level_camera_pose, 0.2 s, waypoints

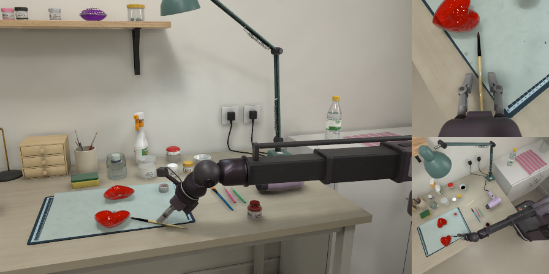R -121 478 897, -63 75 21, 32 0 95, 27. Camera 508, 0 26 96, 100 0 0
R470619474437575521532500595027

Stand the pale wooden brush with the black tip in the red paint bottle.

R470623474
